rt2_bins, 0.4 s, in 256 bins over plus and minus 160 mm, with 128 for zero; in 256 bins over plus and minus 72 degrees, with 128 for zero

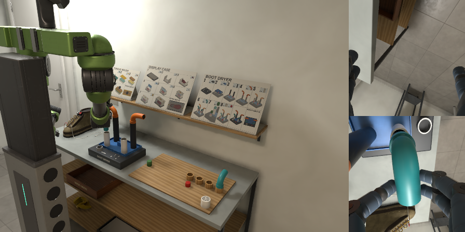R 513 268 1072, -8 18 -98, -100 2 9, 26, tips 0 -21 144, 12 22 146, -12 23 146. L 230 478 927, 21 38 -90, -94 -18 -29, 126, tips 0 75 145, 12 -74 147, -12 -74 147. Base. Camera -609 -1021 1700, 80 50 -35, 54 -84 4

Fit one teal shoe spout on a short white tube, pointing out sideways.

0 129 128 115 129 129 128 231 128 128 128 128 128 128 128 128 128 128 128 128 128 128 128 0 128 128 128 128 128 128 128 128 128 128 128 128
